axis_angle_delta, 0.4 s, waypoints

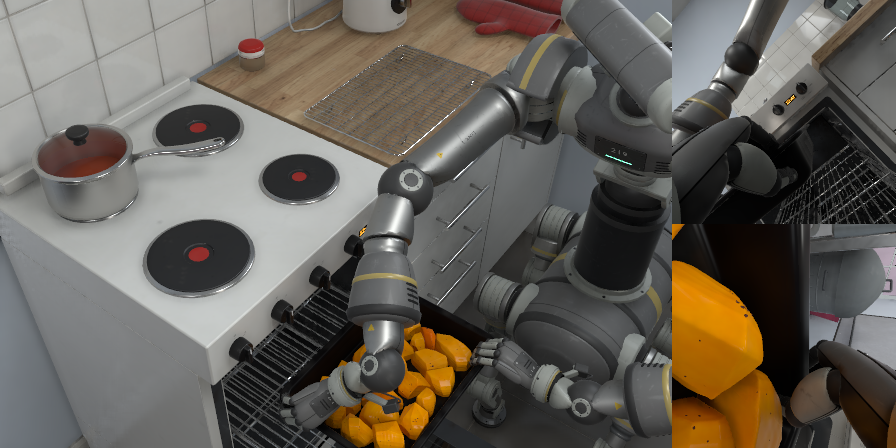R 836 -264 733, -16 -71 -68, 99 -8 -15, 0, tips 13 32 103, 18 42 105, 4 42 103, -10 48 102, -22 41 91. L 544 -64 732, -1 -74 -68, 0 68 -74, 0, tips 13 -37 103, 15 -49 104, 3 -46 105, -10 -48 102, -24 -55 91. Camera 1376 237 1817, -59 -45 -67, -61 79 0

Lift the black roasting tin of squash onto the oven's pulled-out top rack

right position: -0.2 -1.7 -7.5; rotation: -0.23 -0.88 0.43 0.9; thumb: 0.2 2.9 -1.6; index: -0.2 -1.5 -0.7; middle: 0.1 -1.3 -0.9; ring: 0.1 -0.8 -0.3; little: 0.0 0.0 0.0
left position: -0.2 -1.6 -7.5; rotation: -0.73 -0.31 0.61 0.7; thumb: -0.2 -3.0 -1.8; index: 0.1 1.4 -0.6; middle: 0.1 1.0 -0.6; ring: 0.1 0.5 -0.2; little: 0.0 0.3 0.0
